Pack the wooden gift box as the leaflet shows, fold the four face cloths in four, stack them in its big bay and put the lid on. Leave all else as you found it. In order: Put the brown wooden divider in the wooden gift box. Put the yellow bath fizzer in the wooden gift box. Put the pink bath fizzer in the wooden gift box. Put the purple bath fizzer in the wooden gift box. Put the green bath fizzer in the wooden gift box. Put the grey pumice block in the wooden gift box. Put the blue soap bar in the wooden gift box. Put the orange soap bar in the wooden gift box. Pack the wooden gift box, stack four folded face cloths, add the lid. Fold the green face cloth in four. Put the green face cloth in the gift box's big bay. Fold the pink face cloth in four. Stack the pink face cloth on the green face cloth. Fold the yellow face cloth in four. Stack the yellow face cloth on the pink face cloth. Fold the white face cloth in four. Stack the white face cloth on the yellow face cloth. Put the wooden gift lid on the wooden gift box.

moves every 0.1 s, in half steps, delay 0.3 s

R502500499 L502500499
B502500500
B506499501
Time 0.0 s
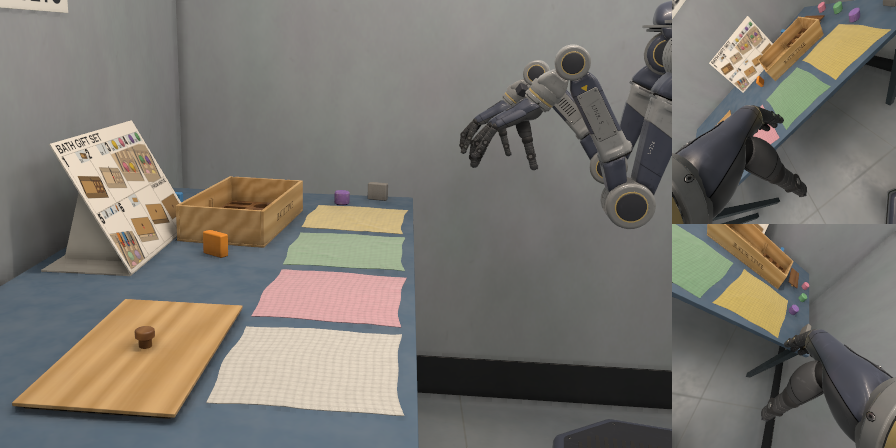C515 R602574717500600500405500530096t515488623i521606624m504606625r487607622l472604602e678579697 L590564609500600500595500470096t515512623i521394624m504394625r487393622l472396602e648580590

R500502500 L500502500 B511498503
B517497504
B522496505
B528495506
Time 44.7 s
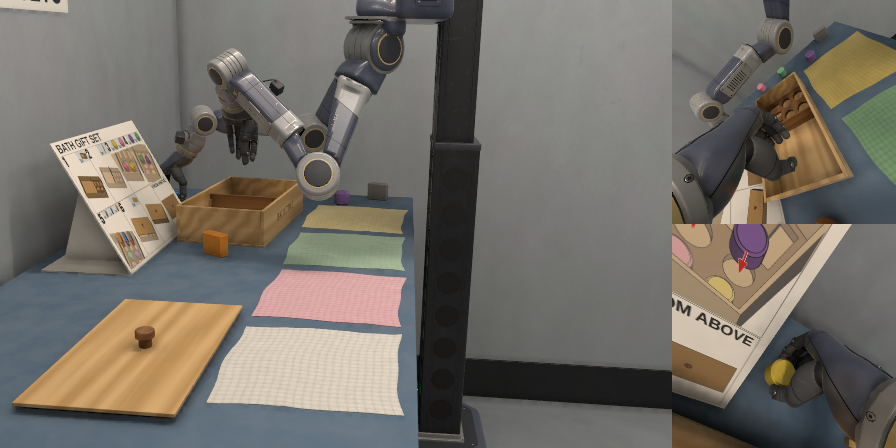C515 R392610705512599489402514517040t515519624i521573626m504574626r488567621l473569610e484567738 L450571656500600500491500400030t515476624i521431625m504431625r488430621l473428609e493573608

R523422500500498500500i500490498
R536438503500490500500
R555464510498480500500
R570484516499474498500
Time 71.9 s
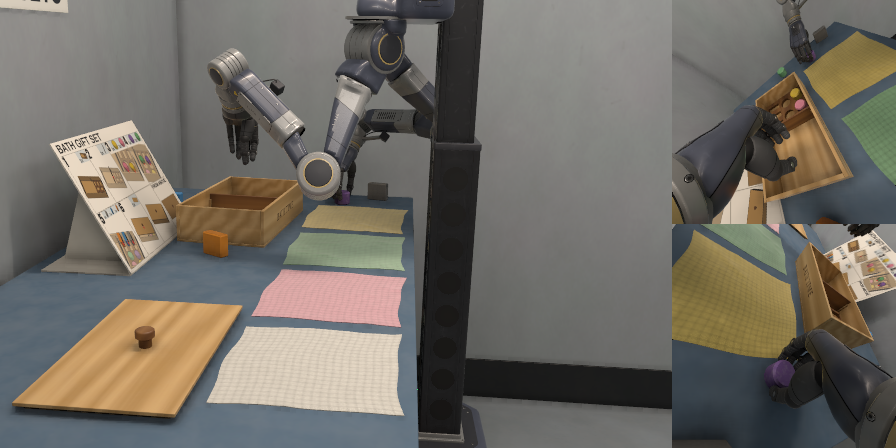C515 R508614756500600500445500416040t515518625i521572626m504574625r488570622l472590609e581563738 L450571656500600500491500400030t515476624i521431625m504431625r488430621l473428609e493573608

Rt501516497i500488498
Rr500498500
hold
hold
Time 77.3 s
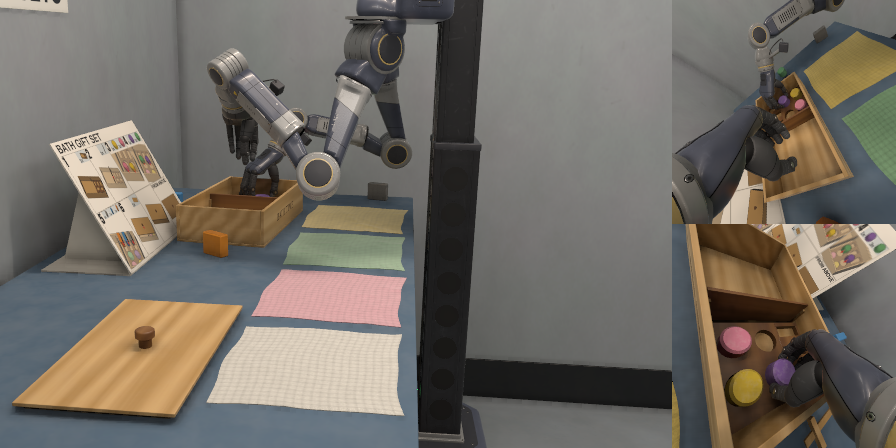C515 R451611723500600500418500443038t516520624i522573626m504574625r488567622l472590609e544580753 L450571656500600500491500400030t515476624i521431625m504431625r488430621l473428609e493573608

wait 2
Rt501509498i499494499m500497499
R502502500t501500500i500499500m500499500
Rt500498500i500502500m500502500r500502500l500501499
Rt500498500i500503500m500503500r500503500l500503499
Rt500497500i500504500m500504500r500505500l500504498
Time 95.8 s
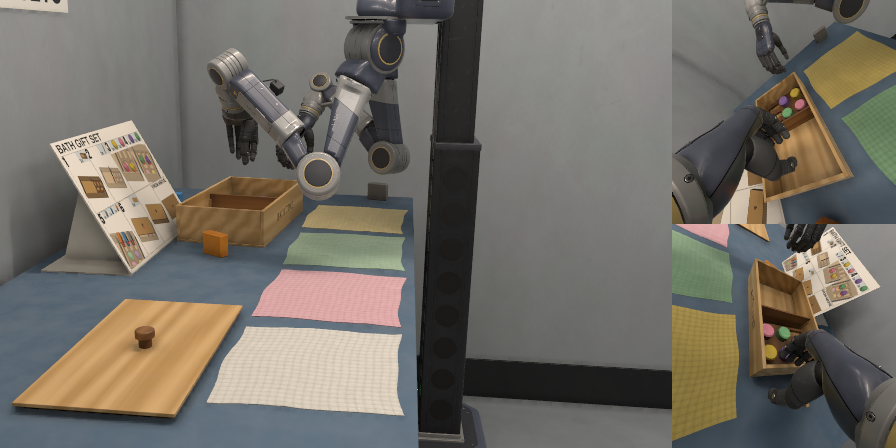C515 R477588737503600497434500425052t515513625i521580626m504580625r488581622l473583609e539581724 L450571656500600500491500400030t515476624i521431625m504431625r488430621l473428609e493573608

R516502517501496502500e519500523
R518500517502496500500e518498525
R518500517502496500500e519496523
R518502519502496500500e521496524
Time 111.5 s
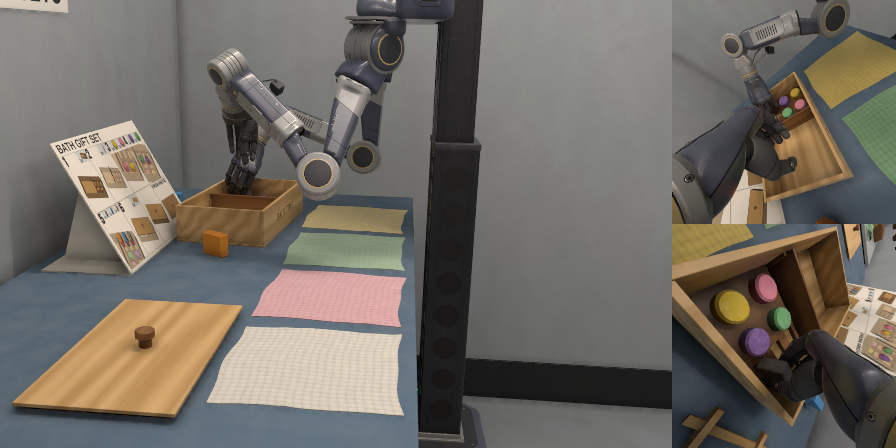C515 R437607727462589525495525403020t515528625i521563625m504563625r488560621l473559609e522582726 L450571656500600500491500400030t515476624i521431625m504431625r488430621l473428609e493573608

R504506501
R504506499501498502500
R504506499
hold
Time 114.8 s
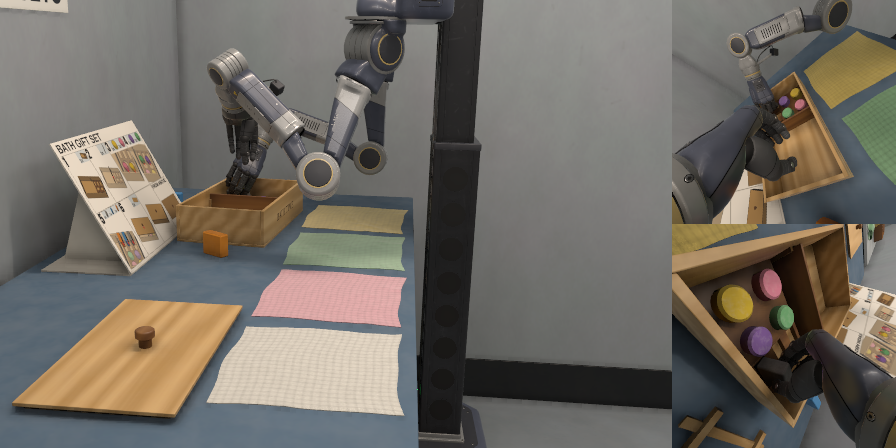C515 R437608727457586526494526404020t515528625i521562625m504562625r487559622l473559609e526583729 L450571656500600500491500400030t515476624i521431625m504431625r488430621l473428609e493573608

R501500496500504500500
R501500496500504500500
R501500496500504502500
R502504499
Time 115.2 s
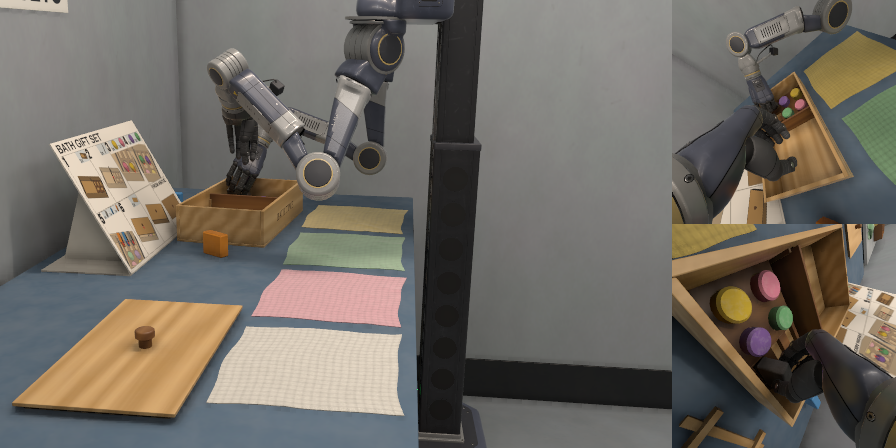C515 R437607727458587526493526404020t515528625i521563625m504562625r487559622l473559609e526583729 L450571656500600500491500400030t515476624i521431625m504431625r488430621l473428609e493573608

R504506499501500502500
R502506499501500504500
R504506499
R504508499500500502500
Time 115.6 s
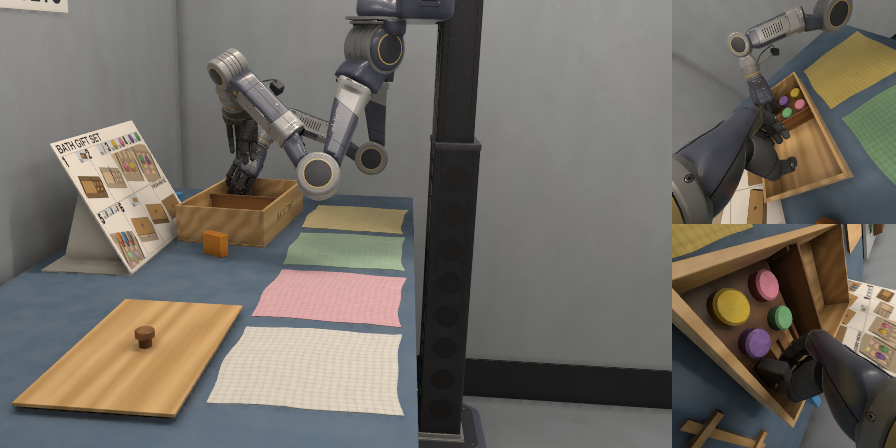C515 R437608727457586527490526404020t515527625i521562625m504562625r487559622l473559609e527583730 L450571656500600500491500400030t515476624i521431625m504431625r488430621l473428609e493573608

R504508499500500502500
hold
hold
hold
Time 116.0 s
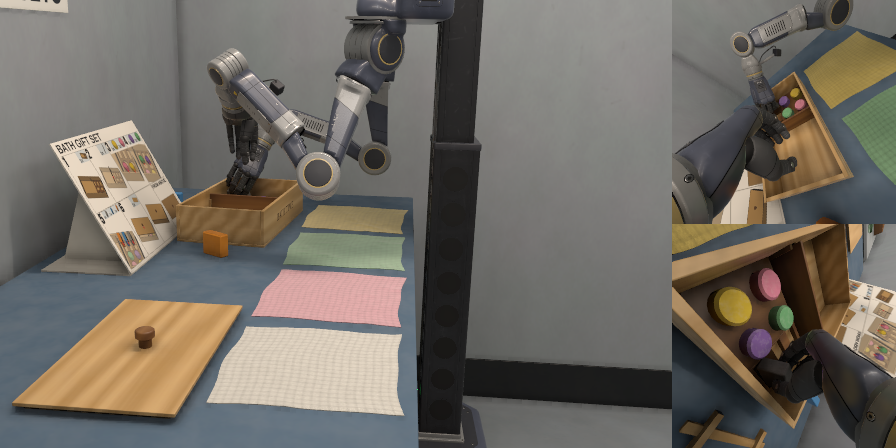C515 R437608727455585528490526404020t514527625i521562625m504562625r487559622l473559609e529583732 L450571656500600500491500400030t515476624i521431625m504431625r488430621l473428609e493573608

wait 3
R504504501
R504502501
R502498500
R502496500
R502496500
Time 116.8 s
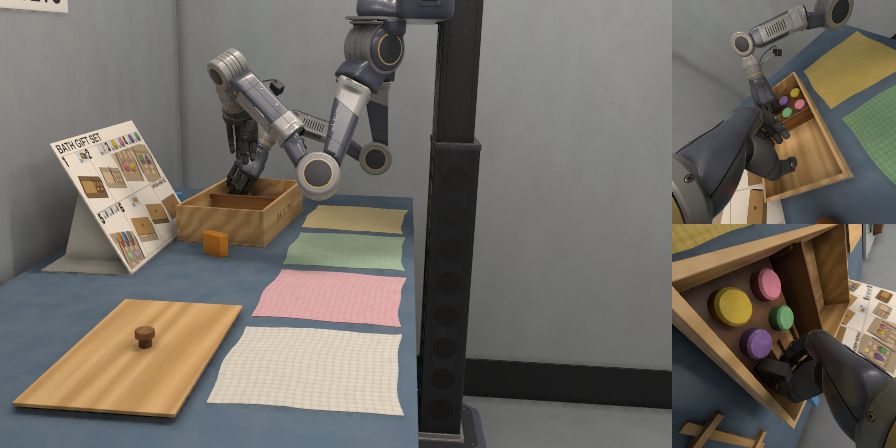C515 R437608727455585528490526404020t514527625i521562625m504562625r487559622l473559609e530583732 L450571656500600500491500400030t515476624i521431625m504431625r488430621l473428609e493573608

R502496500
R502496500
hold
Rt503516496i500490497m500499499r500499500
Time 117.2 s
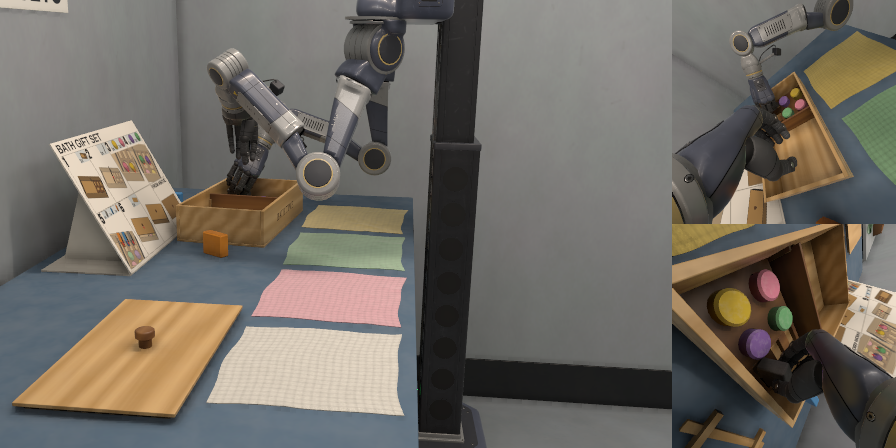C515 R437607727455585528490526404020t515527625i521562625m504562625r487559622l473559609e529583732 L450571656500600500491500400030t515476624i521431625m504431625r488430621l473428609e493573608

hold
hold
hold
R502500500501500502500
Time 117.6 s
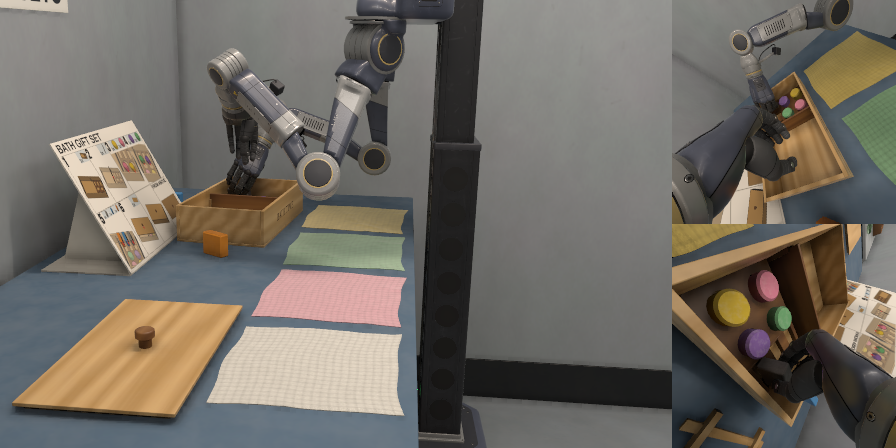C515 R437607727455585528490526404020t515527625i521562625m504562624r487559622l473559609e529583732 L450571656500600500491500400030t515476624i521431625m504431625r488430621l473428609e493573608

R502502500501502504500
R502502500500504506500
R502502500500504508500
R504504499499502510500
R506508500499500510500
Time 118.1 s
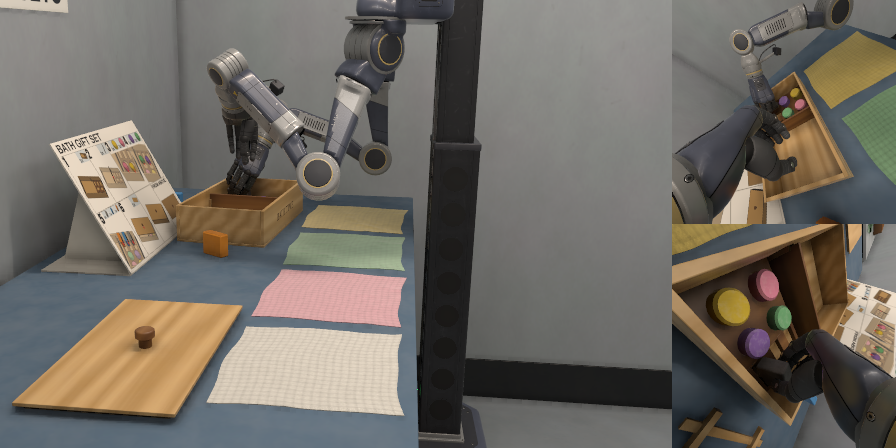C515 R437607727454584528489526404020t516528625i521563625m504562624r487559622l473559609e530583733 L450571656500600500491500400030t515476624i521431625m504431625r488430621l473428609e493573608

R506508501501500511500
R506508501500500508500
R506510501500500506500
R506512501501500504500r500497499
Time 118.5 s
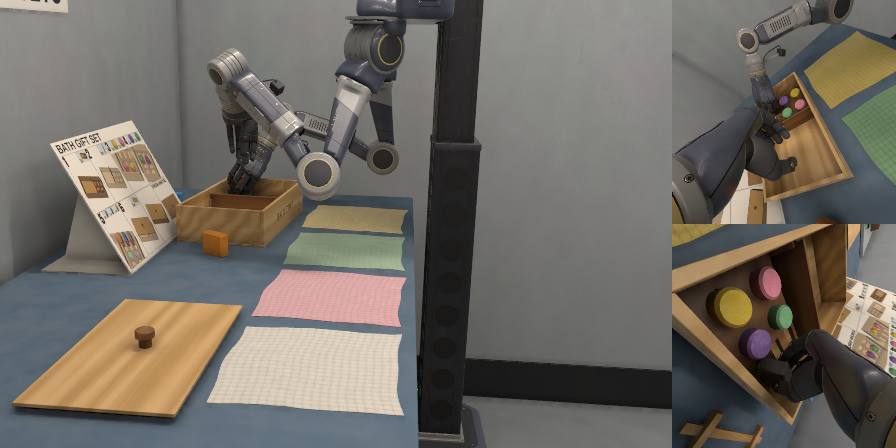C515 R437607727449581529485525404020t515528625i522562625m504562624r487560622l473559609e535583738 L450571656500600500491500400030t515476624i521431625m504431625r488430621l473428609e493573608

hold
R504508501500500500500
hold
hold
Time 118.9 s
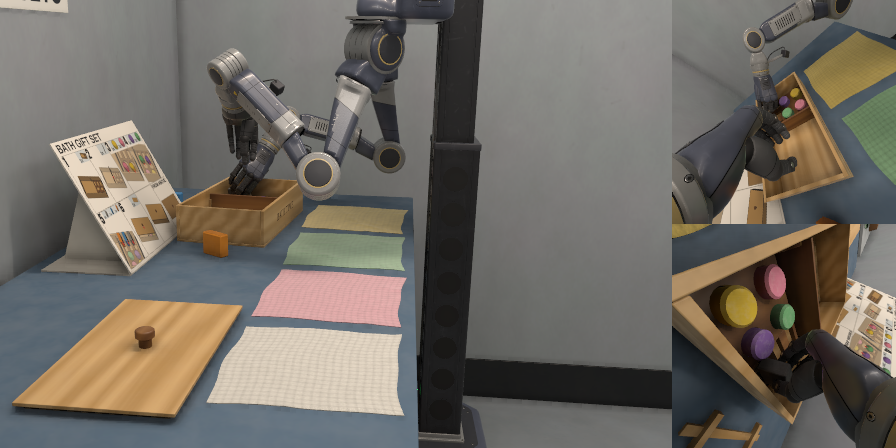C515 R438608727444578530483524404020t514527625i521562625m504562624r487560622l473559609e539582742 L450571656500600500491500400030t515476624i521431625m504431625r488430621l473428609e493573608

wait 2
R504506501
R503506503500498498500
R503504503500496498500
R503504503500496498500
R503506505500496500500
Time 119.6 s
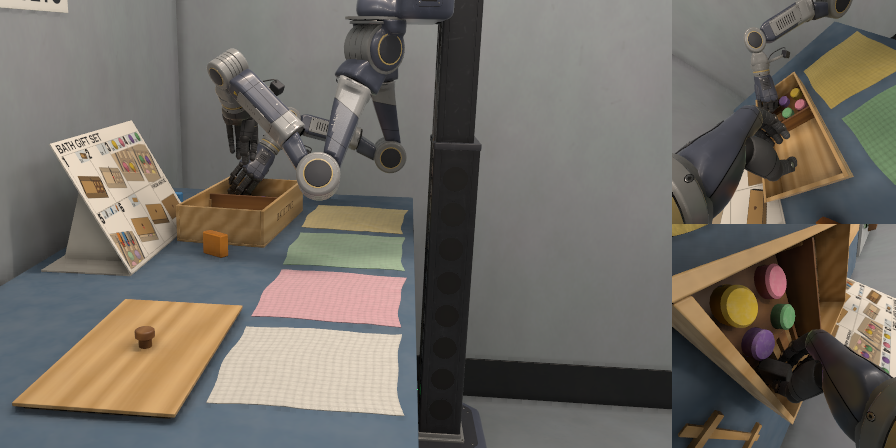C515 R437608727444577529483524404020t514527625i521562625m504562624r487559622l473559609e540582743 L450571656500600500491500400030t515476624i521431625m504431625r488430621l473428609e493573608

hold
hold
hold
hold
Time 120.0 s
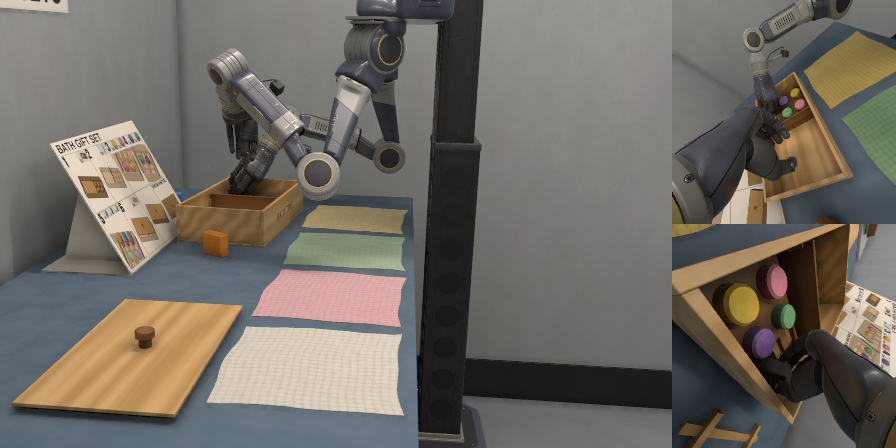C515 R437608727443578527486524404020t515527625i521562625m504562624r487559622l473559609e539583742 L450571656500600500491500400030t515476624i521431625m504431625r488430621l473428609e493573608

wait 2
R504506501502500500500
R506508501503500503500e511496521
R506508501503498505500
R505508503503498505500m500500501
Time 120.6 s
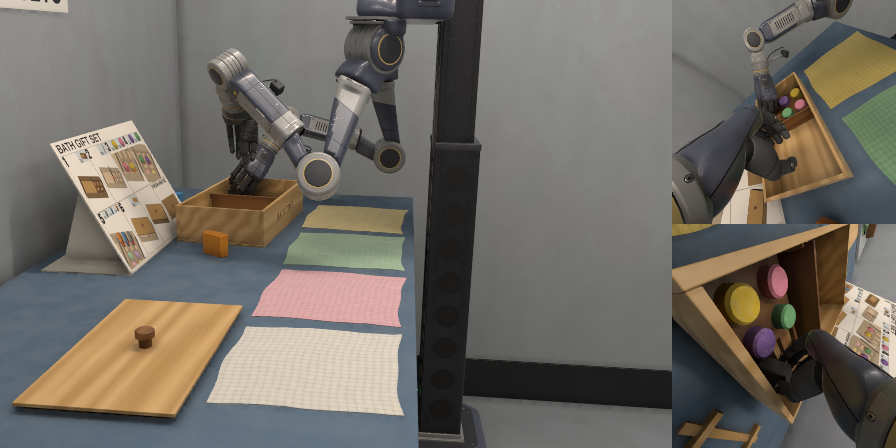C515 R437608727443577527486524404020t515527625i521562625m504562624r487559622l473559609e539582742 L450571656500600500491500400030t515476624i521431625m504431625r488430621l473428609e493573608

R507508504503500505500
R506510501
R505512503501500502500m500499499
R505512503
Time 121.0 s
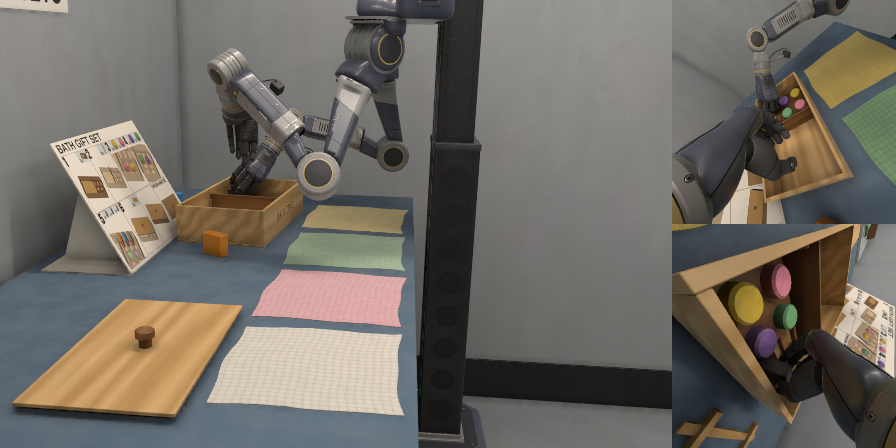C515 R438608727439575528486525404020t515527625i521562625m504562625r487558622l473559609e542582746 L450571656500600500491500400030t515476624i521431625m504431625r488430621l473428609e493573608

R505512503
R506512501502500499500
hold
hold
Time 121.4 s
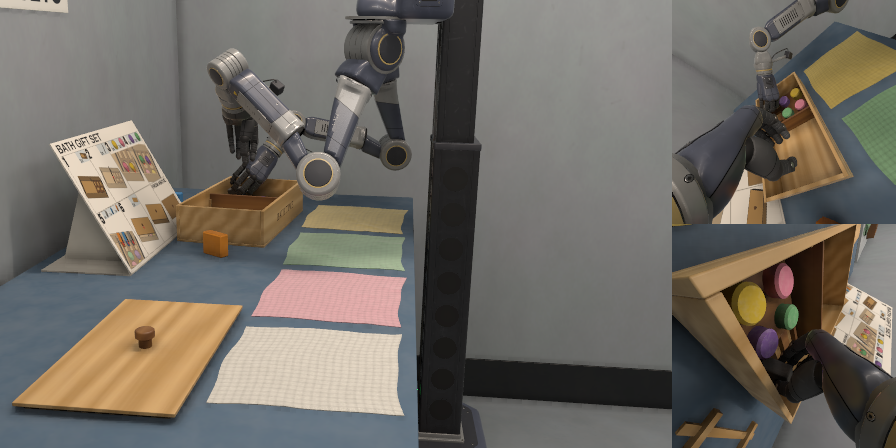C515 R438608727438573528485524404020t514527625i521562625m504562624r487558622l473559609e544581749 L450571656500600500491500400030t515476624i521431625m504431625r488430621l473428609e493573608

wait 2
Rt502508498i500495499r500499500
Rt499500500i500499500r500499500
Rt500499500i500502500m500502500r500502500l500502500
Rt501498500i500503500m500504500r500503500l500503500
Rt501498500i500503500r500505500l500504500
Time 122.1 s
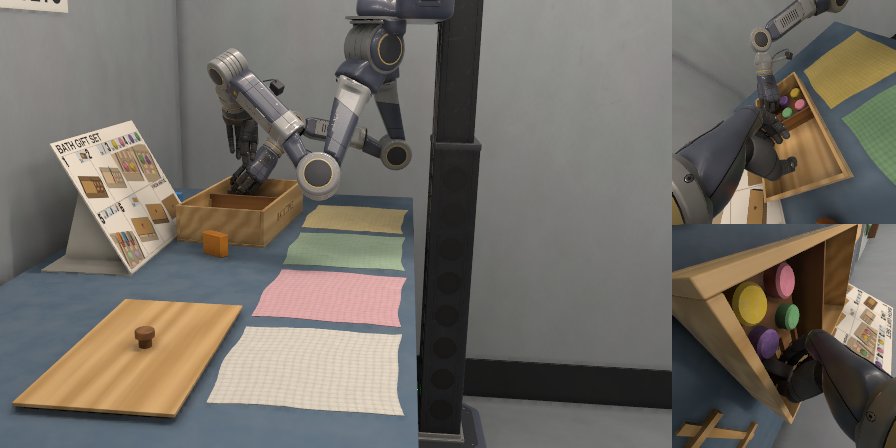C515 R438609727437572529485525404020t514527625i521562625m504562624r487558622l473559609e544581749 L450571656500600500491500400030t515476624i521431625m504431625r488430621l473428609e493573608

Ri500502500r500503500l500503500
hold
hold
hold
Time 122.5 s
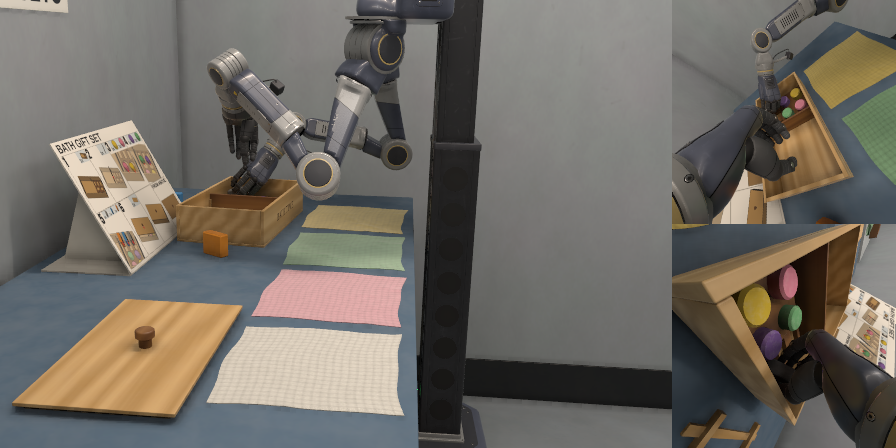C515 R438610728438573529485525404026t514524625i521565625m504565624r487561622l473562609e544581749 L450571656500600500491500400030t515476624i521431625m504431625r488430621l473428609e493573608

hold
hold
hold
hold
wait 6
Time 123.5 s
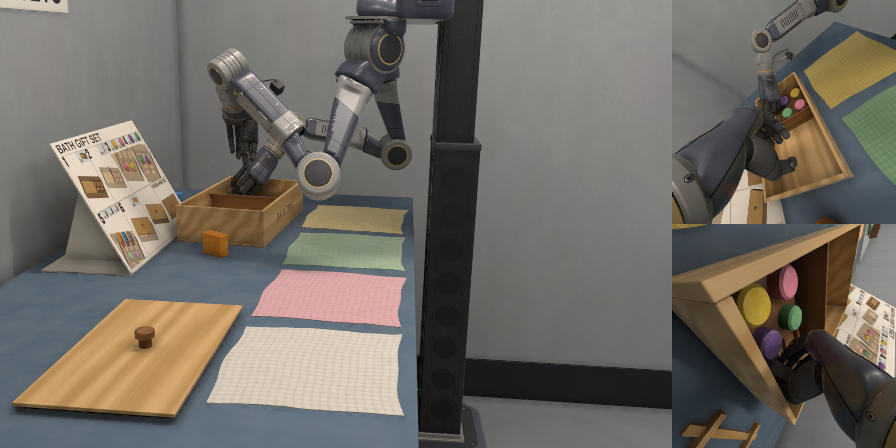C515 R438610727438573529485525404028t514523625i521566625m504566624r487563622l473564609e544581749 L450571656500600500491500400030t515476624i521431625m504431625r488430621l473428609e493573608

Rt501509499i500495500m500497501r501494499l500495500
hold
Rt501509499i500495500m500497501r500494500l500495500
Rt501502499i500500499m500495500r500501500l500495500
Rm500495500r500501500l500495500
Rm500497500l500495500
Rt501509498i500495499m500500499r500499500l500502500
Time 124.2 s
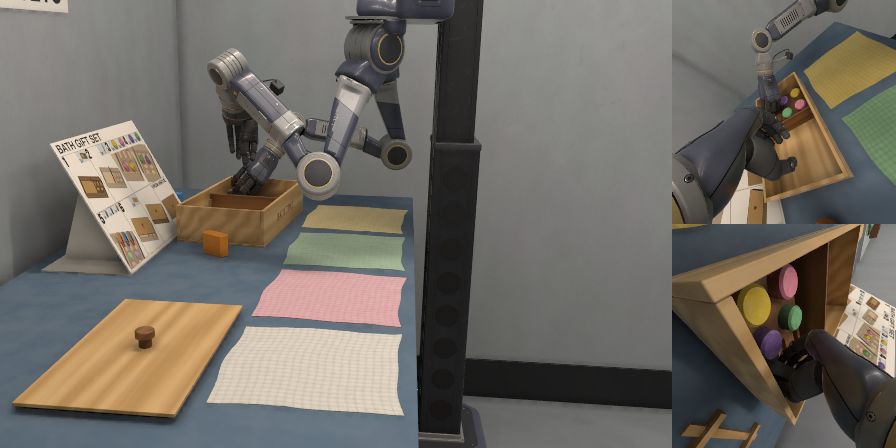C515 R438610728438573529485525404022t514527625i521564626m504563625r487559622l472559609e544581749 L450571656500600500491500400030t515476624i521431625m504431625r488430621l473428609e493573608

Rt501515497i499492499m500499499r500498499
Rt501519495i499491498m501497498
R502500500t501517496r500498499
hold
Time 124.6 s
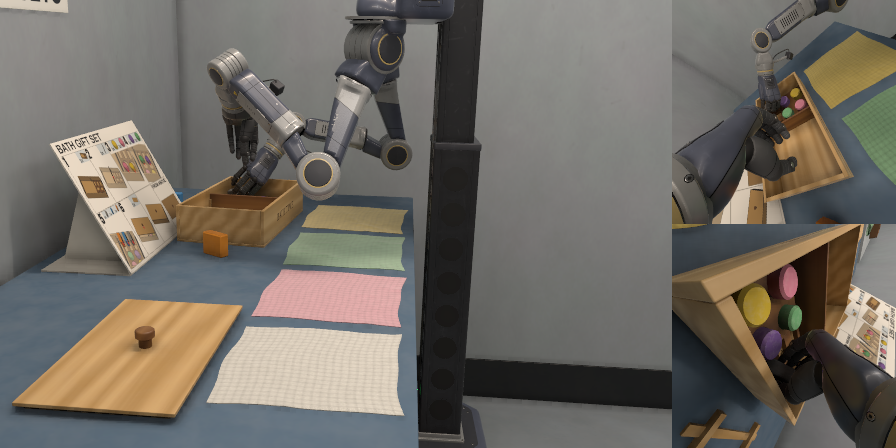C515 R438610727438573529485525404021t515526624i521564625m504561626r487559622l472554609e544581749 L450571656500600500491500400030t515476624i521431625m504431625r488430621l473428609e493573608

hold
R500500500
R500498500
R498496500
R496496501
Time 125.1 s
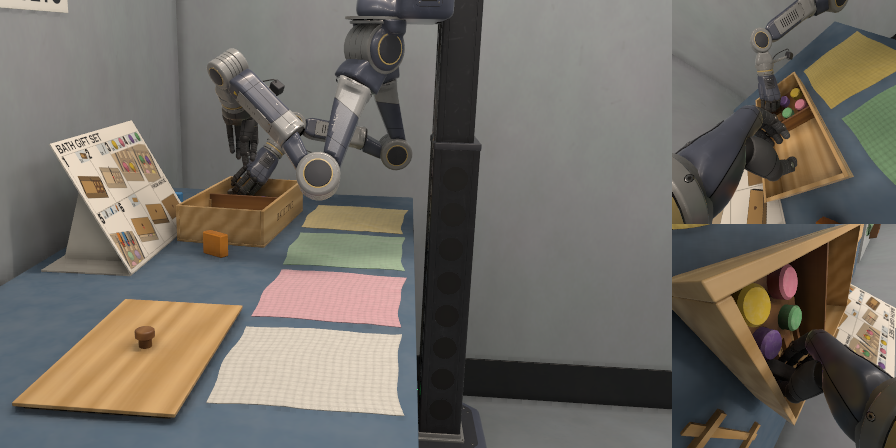C515 R438610728438573529485525404019t515528625i521563625m504562625r487559622l472558609e544581749 L450571656500600500491500400030t515476624i521431625m504431625r488430621l473428609e493573608

hold
R498500501
hold
hold
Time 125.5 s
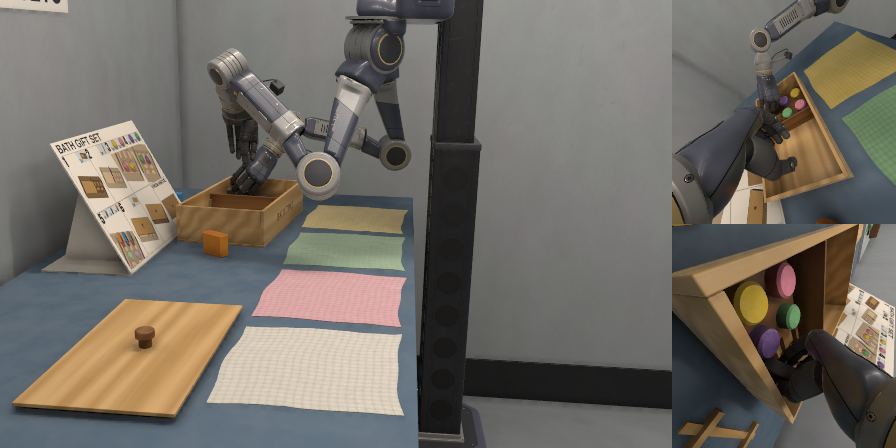C515 R438609728438573529485525404019t515528625i521563625m504562625r487559622l472558609e543581748 L450571656500600500491500400030t515476624i521431625m504431625r488430621l473428609e493573608

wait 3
R498502500
R498504500
R500506500501500504500
R502506499500500506500
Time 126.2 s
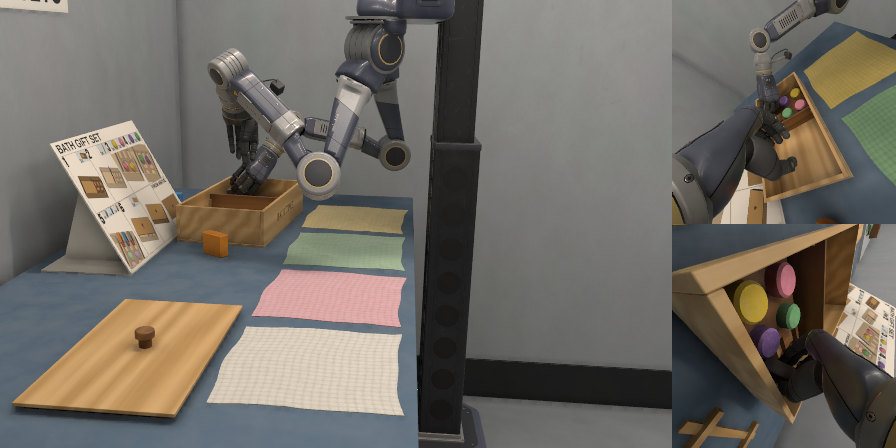C515 R438609728438573529485525404019t515528625i521563625m505562625r487559622l472558609e543581748 L450571656500600500491500400030t515476624i521431625m504431625r488430621l473428609e493573608

R504506499500500508500
R504508499502500509500
R504506499502500509500
R504504499500500506500
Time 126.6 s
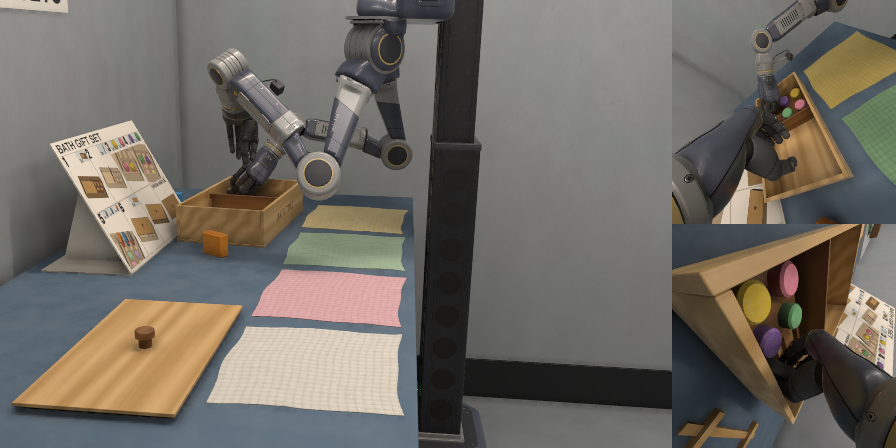C515 R438610728436571529485526405019t515528625i521563625m505562625r487559621l472558609e544581750 L450571656500600500491500400030t515476624i521431625m504431625r488430621l473428609e493573608

R504502499
hold
hold
hold
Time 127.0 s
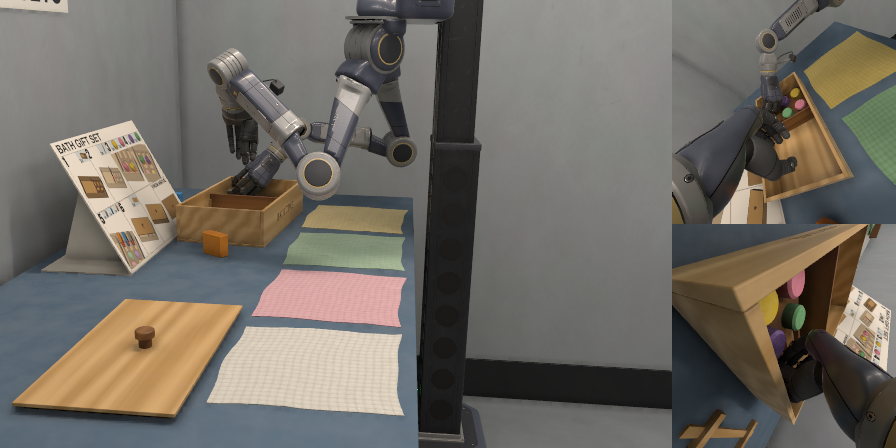C515 R438610728432567530483526405019t515528625i521563625m505562625r487559622l472558609e548579754 L450571656500600500491500400030t515476624i521431625m504431625r488430621l473428609e493573608

Rt500516496i500491498m499496499
hold
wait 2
Rt501512497i500493498m501497499
Rt500504499i500498499m500499499r500499500
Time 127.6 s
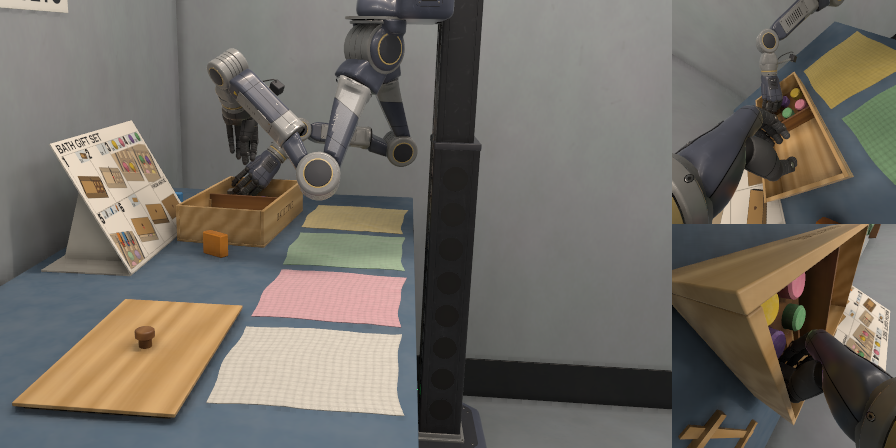C515 R438610728432567530483525405019t514528625i521563626m504562625r487559622l472558609e548579754 L450571656500600500491500400030t515476624i521431625m504431625r488430621l473428609e493573608

Rt500499500i500501500m500501500r500501500l500501500
Rt500498500i500502500m500502500r500502500l500503500
Rt500497500i500503500m500504500r500504500l500504500
Rt500496500i500504500m500505500r500505500l500505500
hold
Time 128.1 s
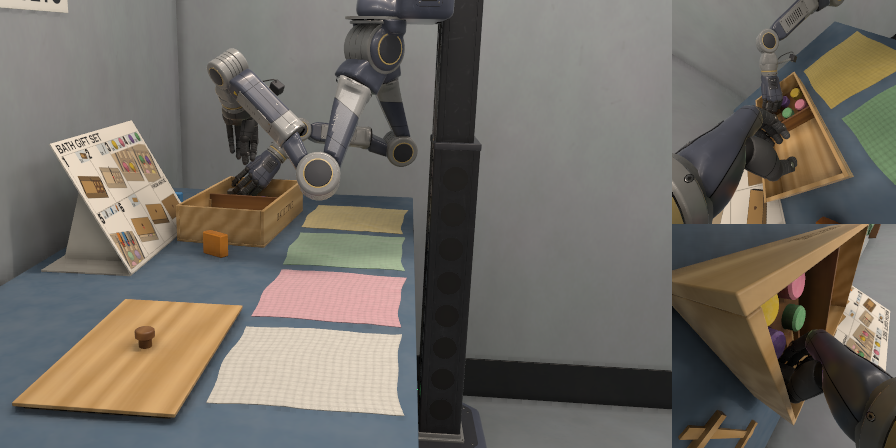C515 R438611727432567530483525405021t514526625i521564626m503562625r487560622l472558609e548579754 L450571656500600500491500400030t515476624i521431625m504431625r488430621l473428609e493573608

Rt500497500m500502500r500502500
Rt500497500
hold
hold
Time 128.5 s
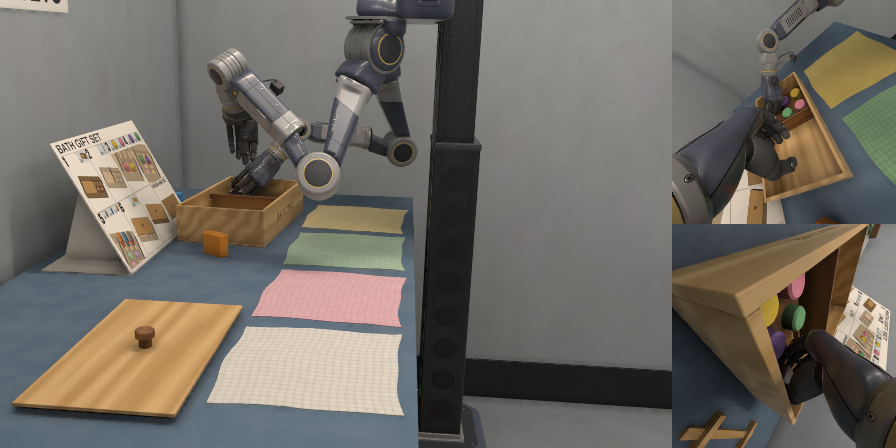C515 R438611727432567530483525405029t514523625i521568626m503567625r487565622l472563609e548579754 L450571656500600500491500400030t515476624i521431625m504431625r488430621l473428609e493573608

Rt500497499
hold
hold
Rt500497500
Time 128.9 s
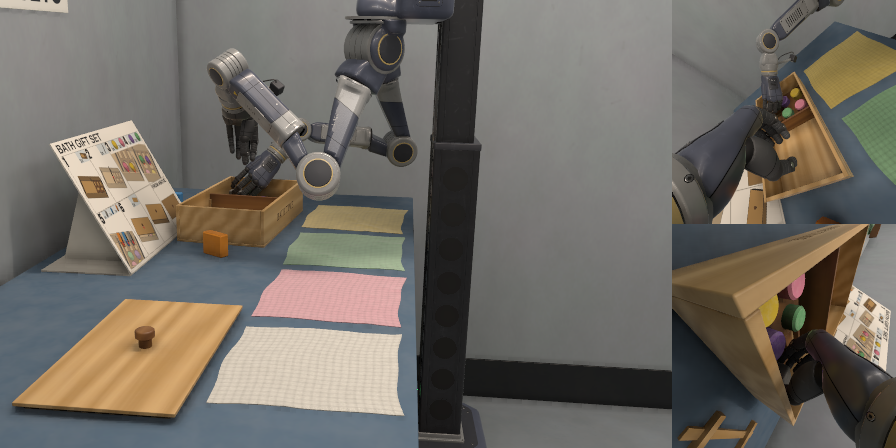C515 R438611727432567530483526405031t514522625i521568626m503568625r487565622l472564609e548579754 L450571656500600500491500400030t515476624i521431625m504431625r488430621l473428609e493573608

hold
R503496505
R503492503
R501484502
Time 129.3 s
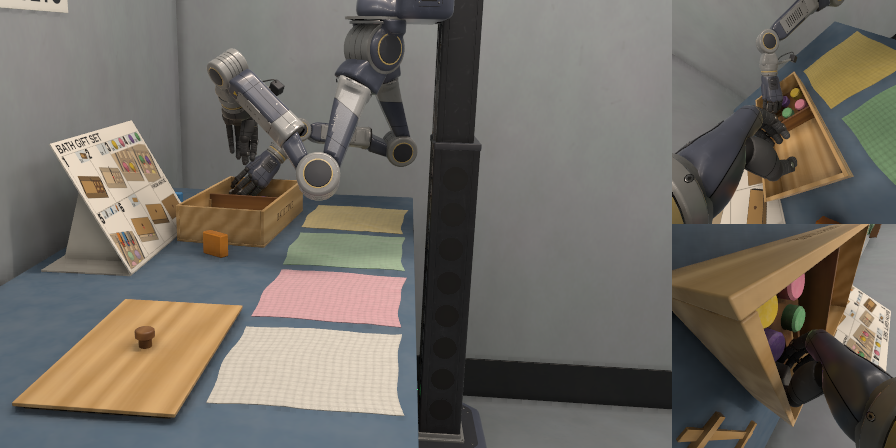C515 R438611727432567530483526405031t514522624i521568626m503568625r487565622l472564609e548579754 L450571656500600500491500400030t515476624i521431625m504431625r488430621l473428609e493573608

R501480502t500498501
R500474500t500499501
R499466498498500500500
R494462499494500492500t500501500
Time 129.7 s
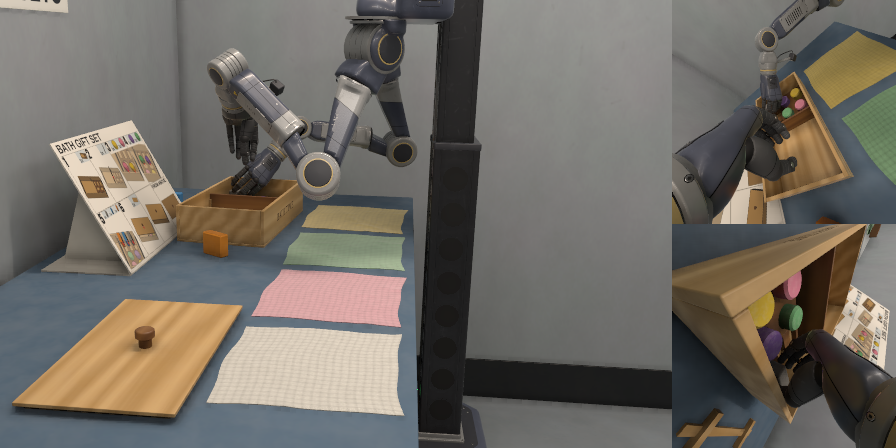C515 R438609727432567530483526405032t514521624i521568626m503568625r487565622l472564609e548579754 L450571656500600500491500400030t515476624i521431625m504431625r488430621l473428609e493573608

R490460499489500485500t501504500m500501500r500503500l500507500
R483460502484500481500t501505500
R481460503481502479500l500505500
R481460501480502474500t500503500
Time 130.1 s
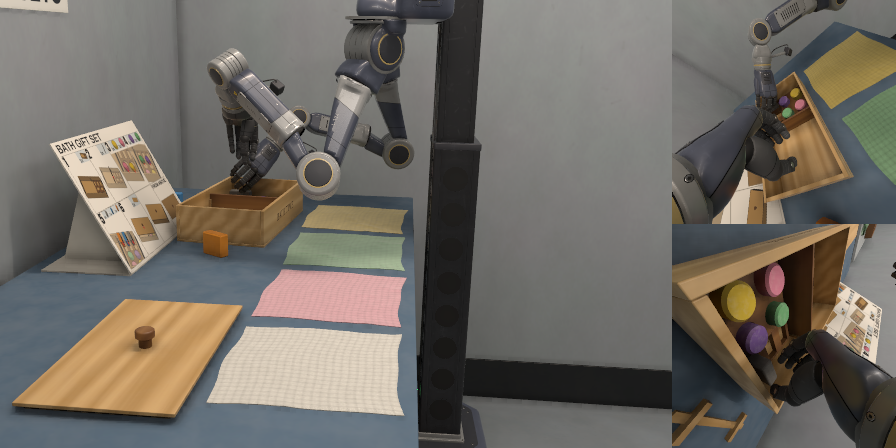C515 R437601727434569529484524404033t514520625i521568626m503568625r487565622l472564609e544581749 L450571656500600500491500400030t515476624i521431625m504431625r488430621l473428609e493573608

R483462502480500474500m501499500
R487468503484500481500r501500500e409474437
R491476504489500487500e435478463
R496488501494500492500i500499500
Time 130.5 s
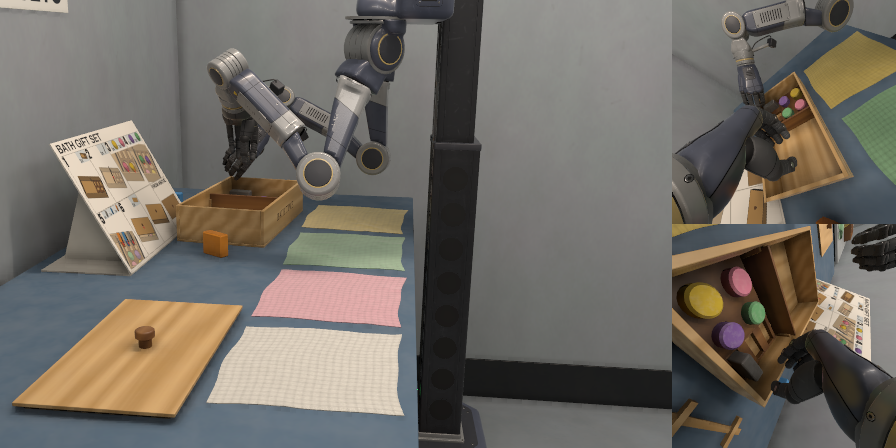C515 R434593727447582518486513402029t515525625i521568626m503568625r487568622l472570609e525582728 L450571656500600500491500400030t515476624i521431625m504431625r488430621l473428609e493573608

R500498502
hold
hold
hold
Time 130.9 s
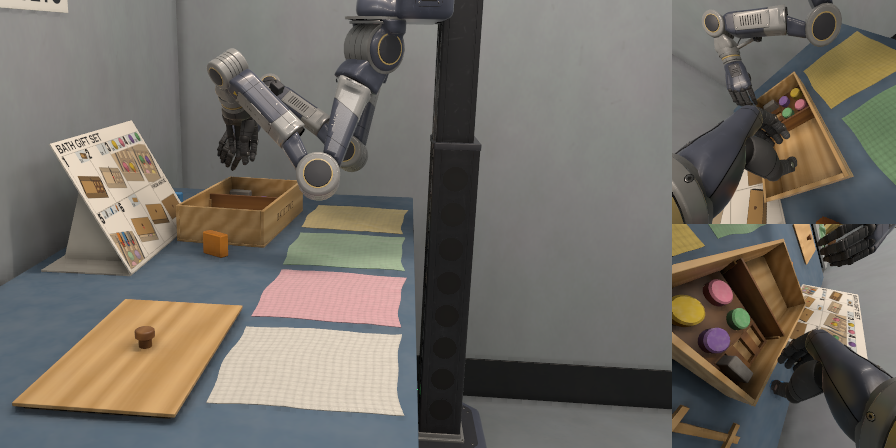C515 R432588727456589510487505401027t515526625i521568626m504568625r488568622l472570609e510578718 L450571656500600500491500400030t515476624i521431625m504431625r488430621l473428609e493573608

R488500499500500498500t500493500i500507500m500507500r500507500l500507500 L499506487501506504500t500508500i500492500m500492500r500492500l500492500e505498487
R472500497499500498500t500491500i500510500m500510500r500510500l500510500 L497512472504512509500e515496473
R454500494495500495500 L492518457505518514500e524494463
R441500495493500494500 L489524446506524518500e530490456
R436500494493500494500 L488526441507528520500e533486453
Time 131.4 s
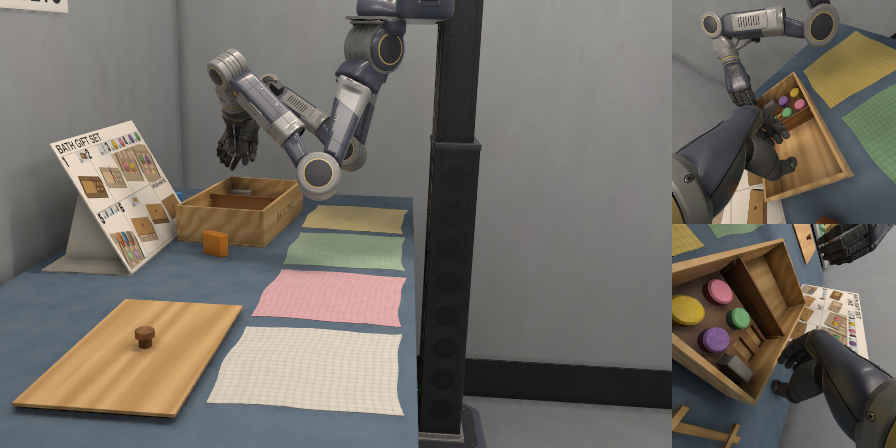C515 R430588727457589510487505401029t515525625i521569626m504569625r488569622l472572609e509577718 L450572655499600500489500401033t515477624i521429625m504429625r488428621l473427610e494573607

R437502496495502495500 L489526439507528520500e533484453
R439510497497500497500 L488530441508526518500e533482453
R441518497499500498500 L487538445508524518500e530480454
R443524498 L484548450506522518500e527478459
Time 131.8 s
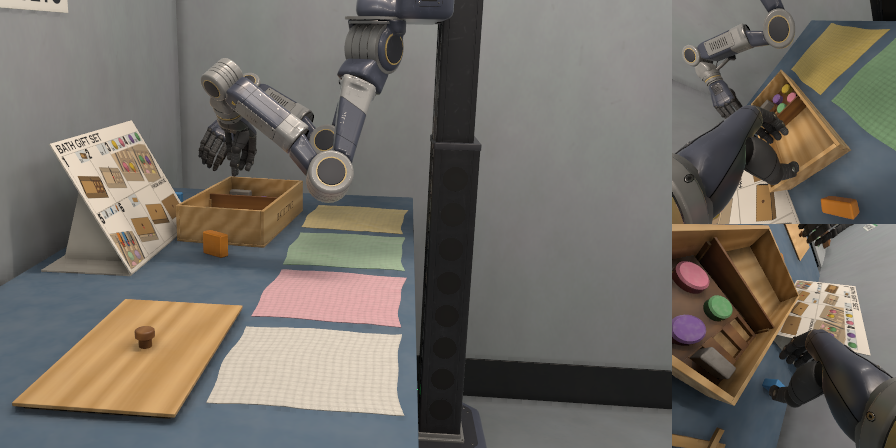C515 R418588726461592506488501401045t515517625i521577626m504577625r488578622l472580609e496571715 L447576644487599506472502404045t515483624i521423625m504423625r488422621l473421609e500571598

R445528498 L480556456506522516500e521478466
R445530498 L480560458506522516500e513486481
R447528499 L482560458506520516500e508496494
R457524499 L486548467503516511500
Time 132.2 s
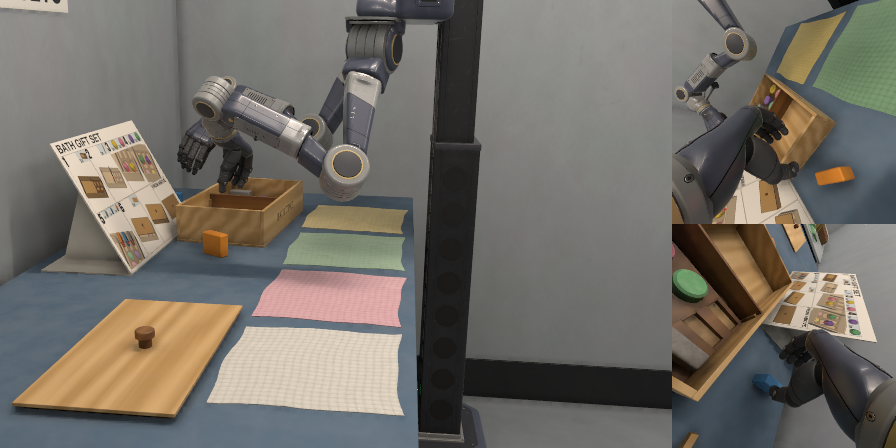C515 R405591725464593505487500401045t515517625i521577626m504577625r488578622l472580609e486565716 L443585632475596515454502411046t515483624i521423625m504423625r488422621l473421609e507567588

R471518501 L491534477502512509500
R485508500 L497518489
R498502501
hold
